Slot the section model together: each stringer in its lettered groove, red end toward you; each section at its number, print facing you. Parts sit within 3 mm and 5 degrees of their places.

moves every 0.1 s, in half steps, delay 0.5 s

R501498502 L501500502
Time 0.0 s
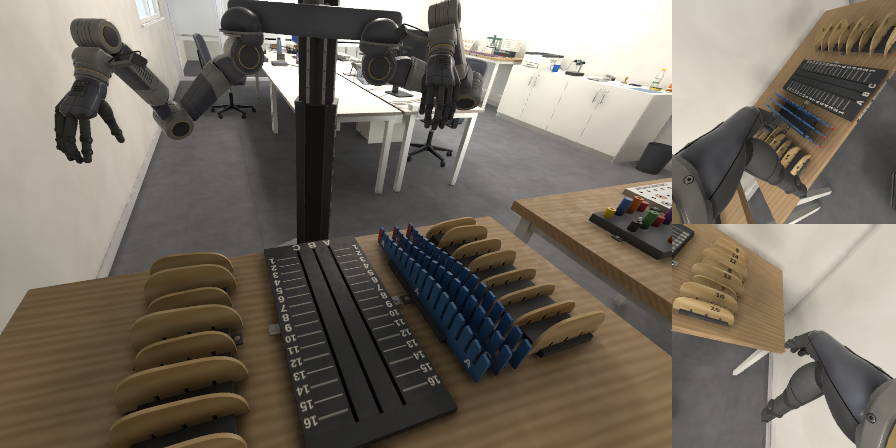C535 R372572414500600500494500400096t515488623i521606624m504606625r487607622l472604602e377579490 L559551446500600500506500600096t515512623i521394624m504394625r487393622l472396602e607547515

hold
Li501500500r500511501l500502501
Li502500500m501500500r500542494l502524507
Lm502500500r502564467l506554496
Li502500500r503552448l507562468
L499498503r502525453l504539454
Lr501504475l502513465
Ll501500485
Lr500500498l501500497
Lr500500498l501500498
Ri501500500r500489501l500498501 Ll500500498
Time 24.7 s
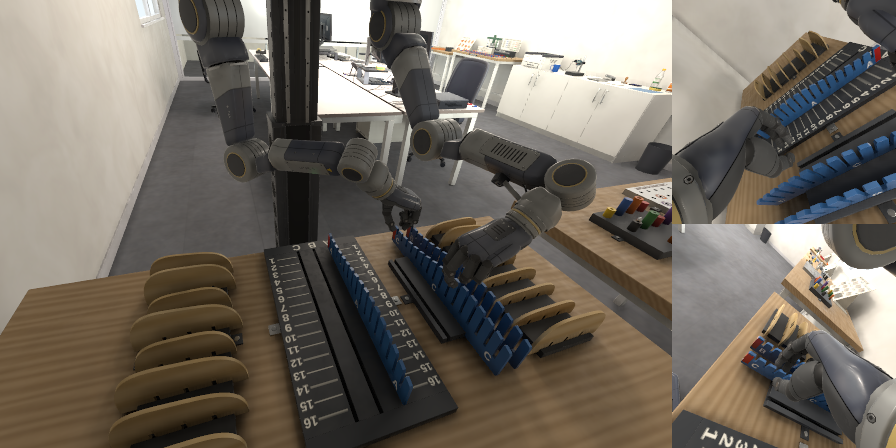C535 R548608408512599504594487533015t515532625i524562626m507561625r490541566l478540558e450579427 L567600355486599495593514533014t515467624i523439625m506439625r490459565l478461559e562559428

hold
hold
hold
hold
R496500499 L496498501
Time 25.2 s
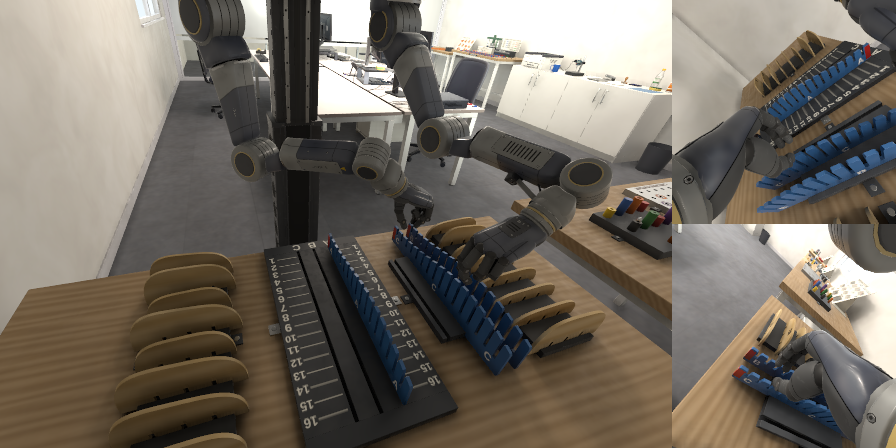C535 R554608410513599504593486533015t515532625i524562626m507561625r490540566l478540559e455578426 L573600357487599495593514533014t515467624i523439625m506439625r490460566l479461560e566557428

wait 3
R498516501 L498510501
R499532498 L499524498499498498500
R499544498 L499534498
R499548498 L498540501
R498542501 L496534501
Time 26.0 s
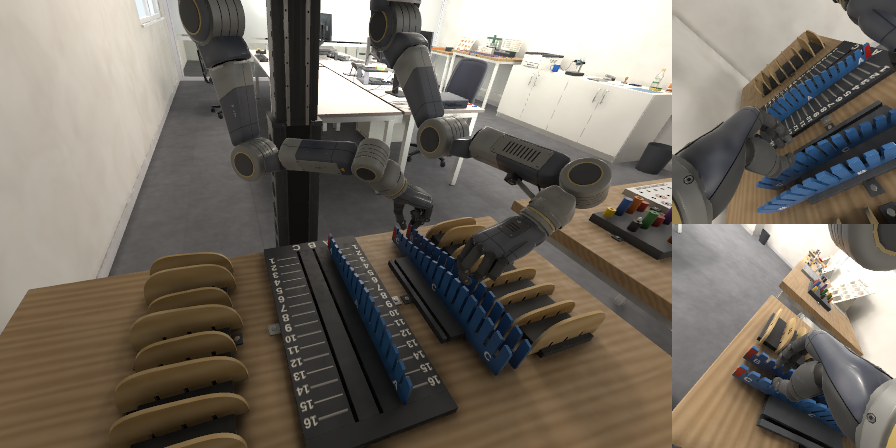C535 R554608410513599504593486533015t515532625i524562626m507561625r490540566l478540559e455578426 L573600357487599495593514533014t515467624i523439625m506439625r490460566l479461560e566557428

R496528501 L497522503
R497514503 L497510503
hold
hold
hold
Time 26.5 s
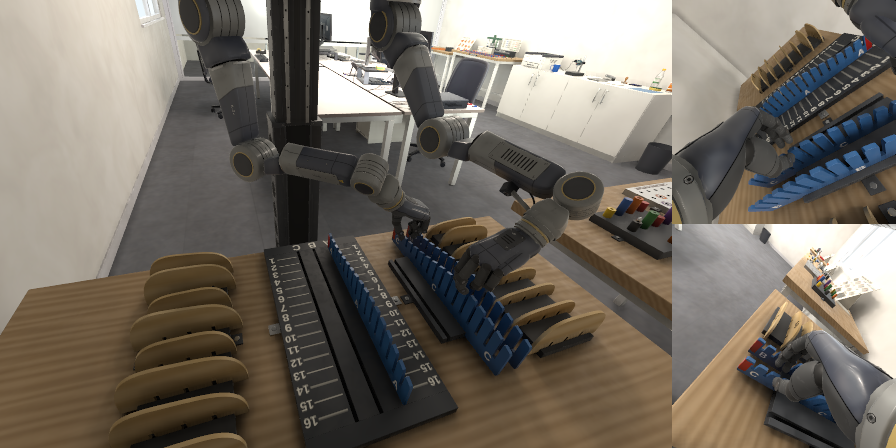C535 R554617409513599504593486533015t515532625i524562626m507561625r490540566l478540559e454578426 L573607356487599495593514533014t515467624i523439625m506439625r490460566l479461560e566557428

Rt500505500i500494500m499496500 Lt500497500i500504500m500503500
Rt500506500i500493500m499495500 L498498501498500501500t500496500m500504500
Ri500493499m500495500 Lt500496500i500505500m500504500
Rt500505500i500492499m500495500 Lt500496500i500505500m500504500
Rt500501500i500498500m500495500 L497496503499500498500t500496500i500505500m500504500
Rm500497500 Lt500496500i500502500m500504500
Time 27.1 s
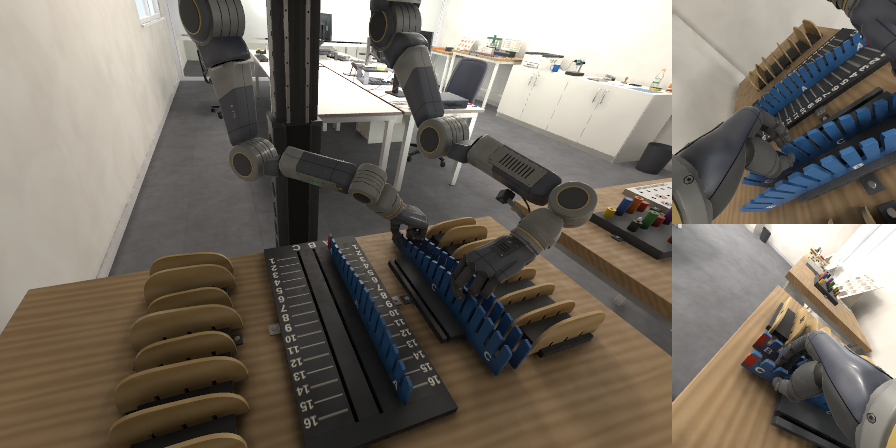C535 R554621409513599504593486533015t515532625i524562626m507561625r490540566l478540559e454579427 L573610356487599495593513534014t515467624i523439625m506439625r490460566l479461560e566557428

Rt501509497i498496498m500498498r500500499 Lt500501500i500500499m500505500
R498496501t501516495i498493497m500496497r500500497l501500498 L499496503t501495498i499504498m500501499
R498480501t502520492i498491496m499493495 L499480503t501488496i499507498m500504498r500500497l500500498
R497456499r500500497l501500497 L496456501503500501500t502481493i498509497m500505496
R489426497t501518493i498490496m499492496r500500497 L487426498i498509497m499507496r500500497l501500497
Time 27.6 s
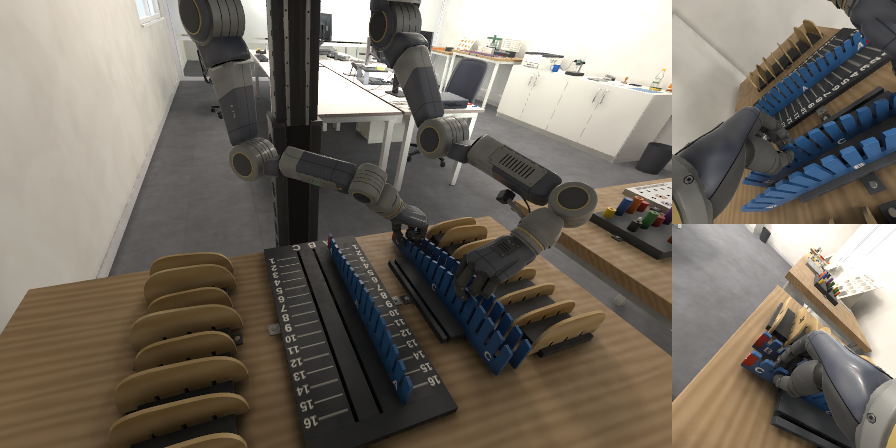C535 R554621409513599504593486533003t515536625i525554626m506555626r490540566l478540559e454579427 L573610356488599494593514533004t515463625i524444626m506444625r490460566l479461560e566557429

R477406495i497489496r500500497l500500498 L475406495t502482493i498510496r500500497l501500497
R456408487r500500497l500500498 L454408487r500500497
R435424479 L431424480t502483494r500500497l500500498
R413448471r500501497l500501498 L414448473r500500497l500500498
R402470468 L402472470
